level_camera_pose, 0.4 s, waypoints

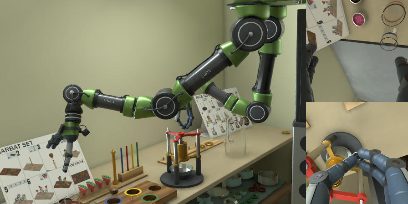R 131 508 1873, 0 100 1, 87 0 49, 2, tips 0 -8 145, 12 11 147, -12 10 147. L -378 469 1380, -48 87 8, 51 35 -79, 126, tips 0 75 145, 12 -74 147, -12 -74 147. Base. Camera 744, -1 20 98, 100 5 0
R533627718500600501587500549002t500500500i500500500m500500500 L406617595452587508551535421126t500500500i500500500m500500500 B500500500

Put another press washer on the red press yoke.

R524611679500600500556500583000t500519489i500483492m500483492
